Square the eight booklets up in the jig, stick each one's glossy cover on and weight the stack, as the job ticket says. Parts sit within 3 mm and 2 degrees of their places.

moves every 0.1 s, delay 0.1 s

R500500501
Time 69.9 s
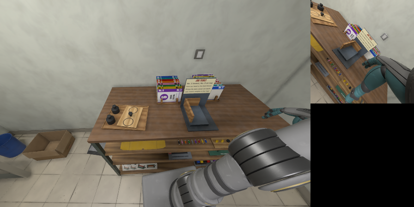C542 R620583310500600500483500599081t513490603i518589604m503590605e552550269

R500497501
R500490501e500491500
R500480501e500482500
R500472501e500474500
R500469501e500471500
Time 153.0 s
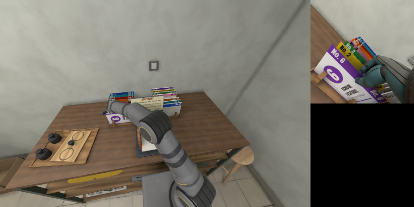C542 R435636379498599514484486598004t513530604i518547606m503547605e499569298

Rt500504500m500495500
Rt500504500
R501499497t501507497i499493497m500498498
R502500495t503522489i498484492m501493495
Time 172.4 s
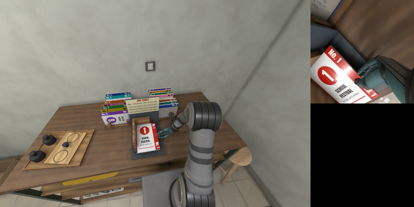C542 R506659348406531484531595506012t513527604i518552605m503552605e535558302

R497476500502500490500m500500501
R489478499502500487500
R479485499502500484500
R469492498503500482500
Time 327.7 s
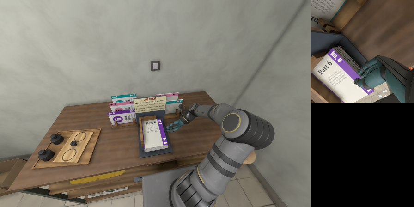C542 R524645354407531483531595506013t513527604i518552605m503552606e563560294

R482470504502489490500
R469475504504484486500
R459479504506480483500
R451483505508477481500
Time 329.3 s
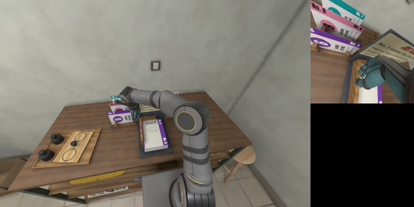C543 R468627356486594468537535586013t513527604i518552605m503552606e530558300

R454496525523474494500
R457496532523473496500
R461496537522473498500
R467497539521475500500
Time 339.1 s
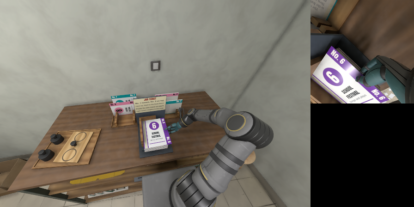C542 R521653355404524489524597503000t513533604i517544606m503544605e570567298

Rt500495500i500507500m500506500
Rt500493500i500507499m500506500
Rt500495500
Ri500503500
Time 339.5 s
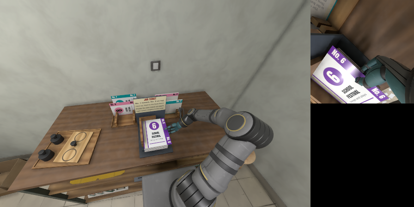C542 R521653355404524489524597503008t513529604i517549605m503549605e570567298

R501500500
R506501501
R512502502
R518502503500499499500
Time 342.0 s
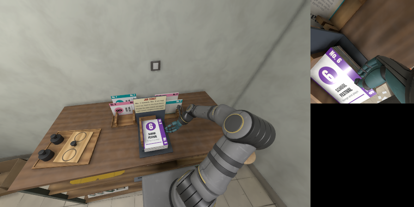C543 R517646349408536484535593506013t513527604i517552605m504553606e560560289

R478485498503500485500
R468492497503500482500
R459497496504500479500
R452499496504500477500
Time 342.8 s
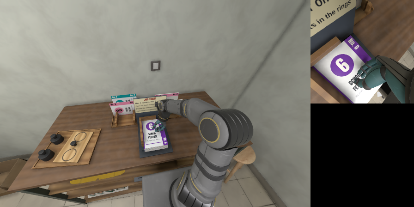C542 R499645351432573487572569512013t513527604i517552605m503552606e543553290

R474508498503500488500
R485514499
R492518500501500497500
R497519500e502507515
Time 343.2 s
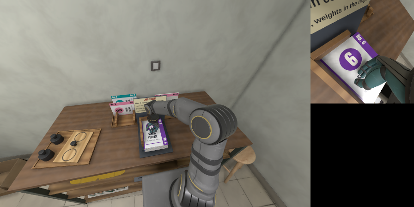C542 R489647347443581489580558514013t513527604i517552605m503552606e536554291

R500514500
hold
Rm500504501
Rm500507502
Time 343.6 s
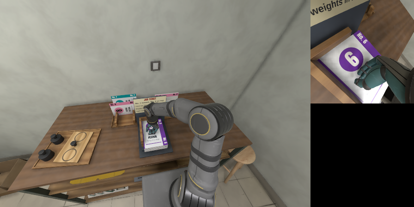C542 R491651351444582490581557515008t513527604i517549604m503546603e538556298

Ri501505502m500508503
Rm500510504
R498503500i501506502m500511504
R498495500i501507502m500512504
R498484500m500512504
R501471502500499500500i500507501m500511503
R505460505500498499500i500501500m500504501
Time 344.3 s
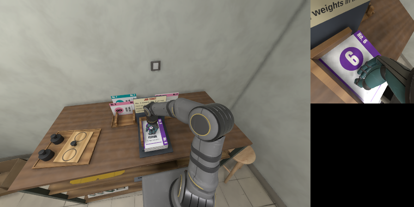C542 R491649351444582490581557515014t513527604i518553606m504554606e538555296

R511461509500494497500i499498499m500496499
R516467514501490495500i500496499m500494498
R525475522502484492500
R533480529504480489500m500497499
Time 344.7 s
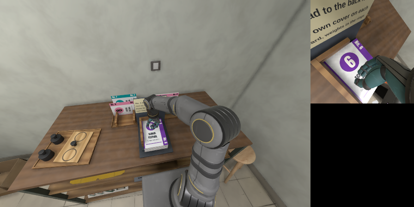C542 R494638353447584488581555519015t513526604i518553606m504555606e538553291

R541484534505475487500
R546487537507473486500
R548490538508471486500
R548492538510470486500e510502503
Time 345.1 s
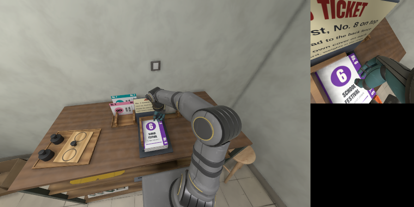C543 R501631358462590481580543541013t513526604i518552605m504552605e535552288

R547494537511470486500e511501501
R546495537512470487500
R545495536513470488500
R544495537514470489500
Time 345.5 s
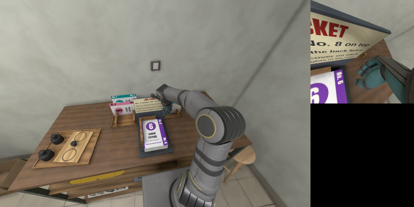C543 R517629370482597482567525570013t513526604i518552605m504552605e538553289

R543495536516470491500
R542496536516470492500
R542496535517470494500
R541496535517470495500
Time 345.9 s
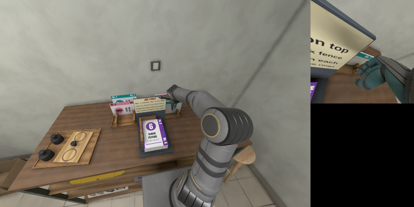C543 R531628382497600494542507591013t513526604i518552605m504552605e541553288

R542496534518470496500
R541497534518471497500e548518504
R538497531518473499500
R535497527516477500500
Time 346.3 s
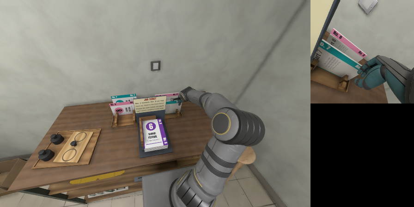C543 R543627393501599512510488599013t513526604i518552605m504552605e551556288

R528496521513482501500
R521496516510487501500
R512497510
R506499505503496500500
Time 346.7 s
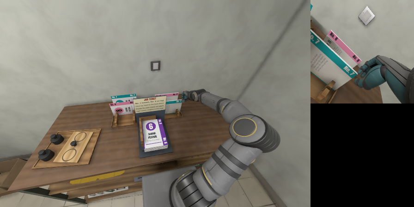C543 R553626401496596526488474596013t513526604i518552605m504552605e568566289

hold
hold
hold
R500500500
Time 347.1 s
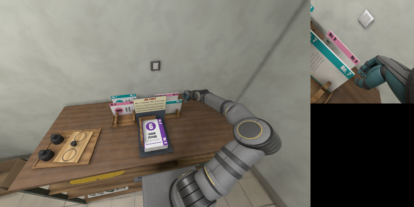C543 R554625402495596529485471594013t513526604i518552605m504552605e572568289

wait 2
B500504500
B500516501
B500532501
B500544501
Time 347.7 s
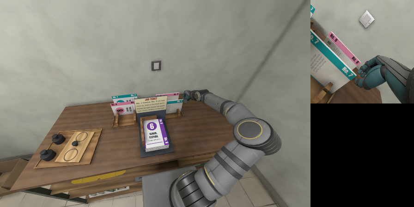C542 R556627407495596528484471594013t513526604i518552605m504552605e575570294

B500548501
B499543501
B499530501
B500513501
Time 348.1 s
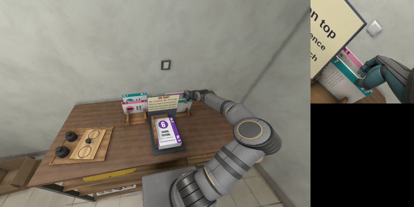C542 R555626404495596529485471594013t513526604i518552605m504552605e575569291

hold
hold
hold
hold
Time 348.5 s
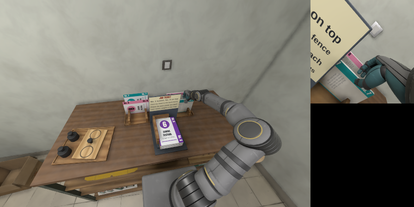C541 R552622406495596528484471594013t513526604i518552605m504552605e570565293

hold
hold
R498500508
R496500515
R494502521
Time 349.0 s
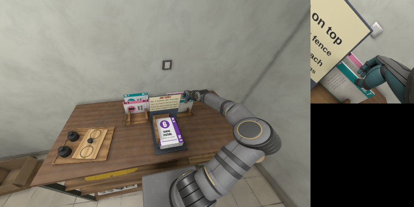C541 R552622407495596529484471594013t513526604i518552605m504552605e571565294

R494504521
R496509515
R497513509
R499517504
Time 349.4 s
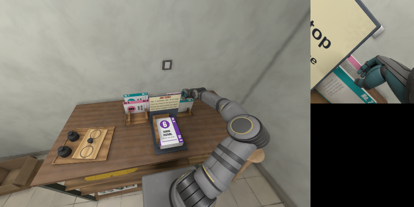C541 R551623413495596528484471594013t513526604i518552605m504552605e570567300

R499520502
R500520501
R500519500
R500513500
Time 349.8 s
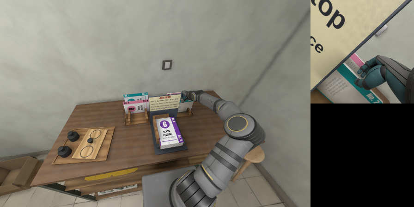C541 R550629414495596528484471594013t513526604i518552605m504552605e569569302

hold
R500503500
hold
hold
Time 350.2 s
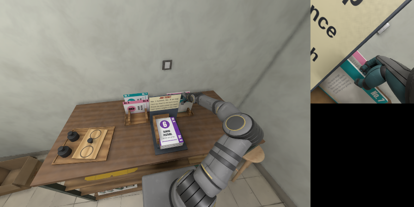C541 R550632414495596529484471594013t513526604i518552605m504552605e569569303

hold
Rt500501500i500497500m500497500
Rt500503500i500495500m500495500
Rm500495500
Rt500503501i500495500m500495500
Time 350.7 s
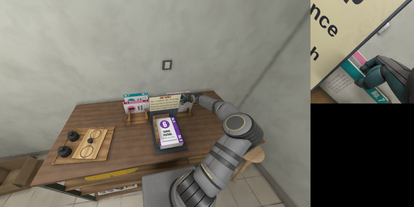C541 R550632414495596529484471594010t513527604i518550605m504550605e569569303

Rt500503500i500495500m500495500
Rt500499500i499494500m500499500
Rt502515494i499491495m500495497
Rt504530485i498482490m501491494
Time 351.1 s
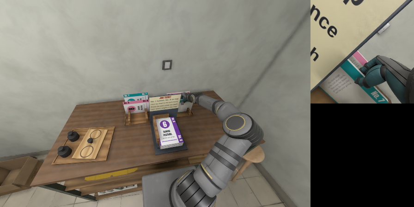C541 R550632414495596529484471594005t513528605i518545606m504546606e569569303

R500498500t506539475i498477484m501488492
R500489500t506537477i498477485
R500477500i498476485m501487493
R500463500t506535478i498475485
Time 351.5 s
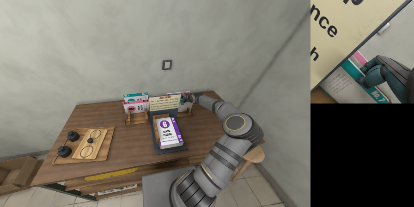C541 R550632414495596528484471594000t512532603i517545605m501545605e569569302

R501452500
R505451500499502500500
R511457498496504499500
R519468496492508499500
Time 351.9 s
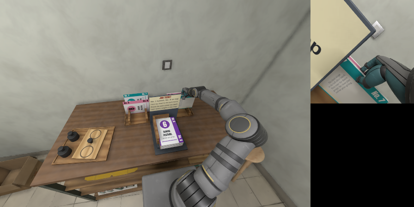C541 R551619414495596528484471595000t512532603i518545605m501545605e569567300

R528477493489511499500e495496501
R538485490484515499500
R546491485480519500500
R547495480477521501500
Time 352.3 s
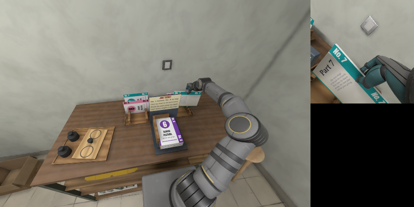C541 R559611412499598518494482598000t512532603i518545605m501544605e567565299

R544498476476522502500
R536500472475522503500
R528502469475522505500t505535478m503487492
R518504466475522506500
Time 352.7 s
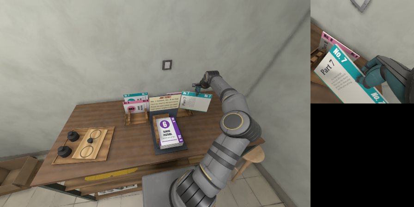C541 R573610404498600493517507598000t513532603i518544605m501544605e565566303

R511506463475522508500
R503508462475522510500
R497509462476522511500t505536478m499488493
R491510463477522513500
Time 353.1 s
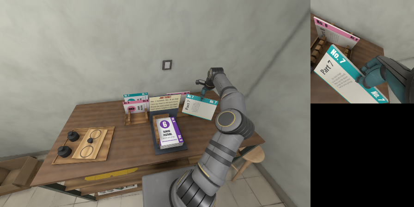C541 R578611392485594469538535586000t513531603i518544605m505544605e563568306

R486511464477521514500
R483512465478522515500
R480514466479522516500e510504496
R477515467481522517500
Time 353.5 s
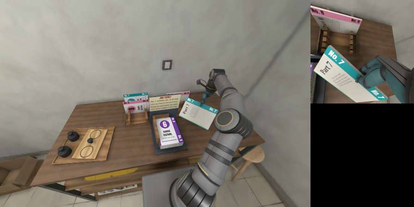C541 R573615380463580453549560564000t512531604i518543604m507545605e564569307

R475517468482522519500
R473519469483522520500
R472520470485523521500t506537477i498478486
R471522471486523521500
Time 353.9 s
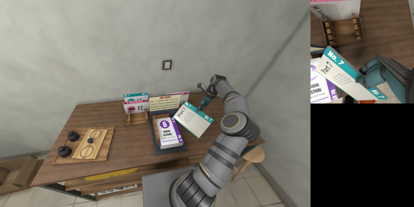C541 R565620370437561451548579538000t512531604i518543604m507544604e567569304

R470523472488524522500
R468525473489524523500
R468525474491524523500
R469524476493522522500e516501473
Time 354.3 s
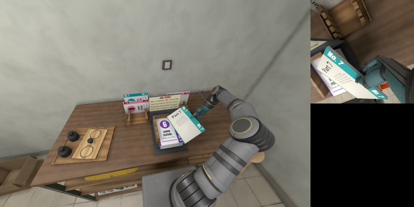C541 R555626361415537463534593515000t512530604i518543604m507544604e572567297

R472522479495520520500
R477519484497516516500
R483514489498512511500
R490509494499507507500
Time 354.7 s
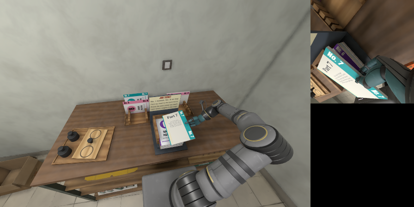C542 R548641355403515483514599503000t512530604i518542604m507544604e578575289

Rt507538476i498479488m498487493
hold
hold
Ri498478487m501489494
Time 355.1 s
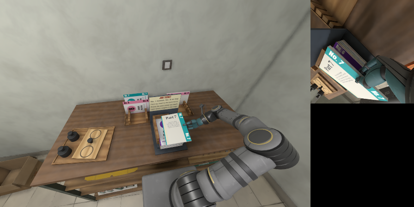C542 R545643354401509489509600501000t512530604i518543604m504544604e579576287

hold
R499500501m502491495
R496503508500500497500
R492506514500501494500
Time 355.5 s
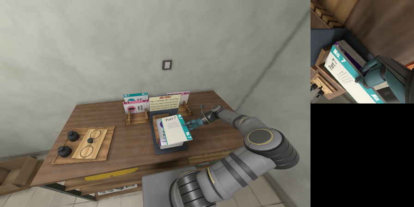C542 R545643354401509489509600501000t513530604i517543605m501543604e579576287

R491510517500501492500
R491514516501501491500
R494518511501501491500
R497522506501501491500
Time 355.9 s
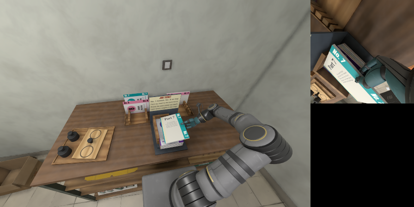C542 R543646358402516490516599501000t513530604i517543605m503543604e578576291

R498523502501501491500
R499522501501500491500
R500516500
Rt506536477i498476486m502488494
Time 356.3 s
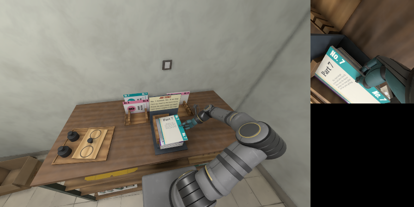C542 R542653360404526491526597502000t512531604i518544605m503545605e576576293

hold
R500501500
hold
hold
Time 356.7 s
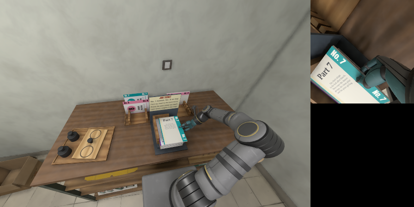C542 R542656360405528490528596503000t512532603i518545605m501545605e576576294

Rt503520492i499486494m503493497
Rt500499500i500499500m500499500
Ri500501500m499501500
Rt500499500i499501500m499501500
Rt500499499i499502499m499502499
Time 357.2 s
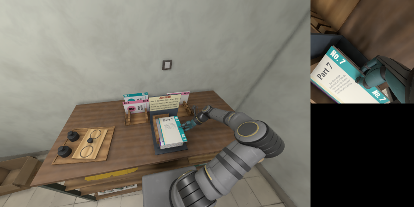C542 R542656360405529491528596502004t512530604i518546606m501546606e576576294

Rt500498499i500502499m499502499
Rt500496500i500505499m501506499
Rt501497501i500505500m503505500
R504500501t501499501i500504500
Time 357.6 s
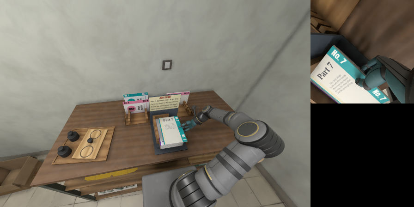C542 R542656360405529491529596502009t512528603i518550605m500550605e576576294

R511501502i500501500m502500500
R517501503500500499500m501499500
R520500502i500499500e507506499
R517496499500498499500
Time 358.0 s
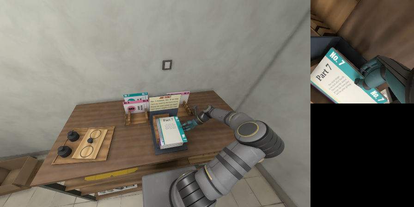C542 R545656360405529491529596502013t513527604i518553605m503553605e576576294

R513492493500495499500
R505491490500494499500
R498492490500495499500
R492494492
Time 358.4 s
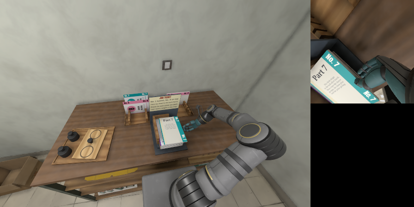C541 R547647358406530486530595504013t513527604i518552605m503552605e576569293

R486497495500498499500
R483498497
R481499499
R482499501
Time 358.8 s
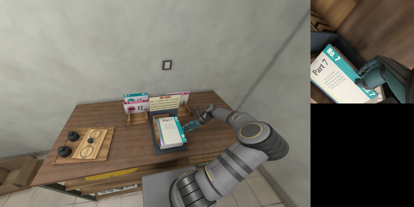C541 R544645355406531483531595505013t513527604i518552605m503552605e574566292

R485500504
R489500504
hold
R497500502
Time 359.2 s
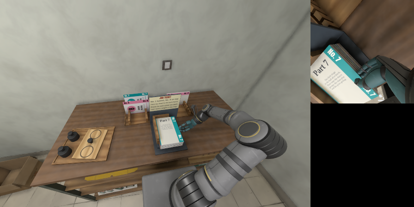C541 R539645356406531483531595505013t513527604i518552605m503552605e572565292

hold
hold
R505499502
R510496502m501499501
R514489503
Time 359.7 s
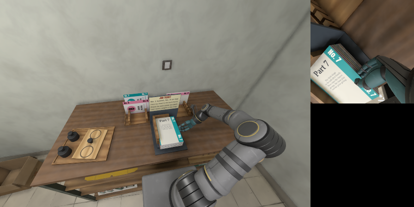C541 R539645356406531483531595505013t513527604i518552605m503552605e572566293

R513479503
R509466504501499499500e494491493
R503456506501496496500m499500499e488486493
R494449510502493492500e481483498
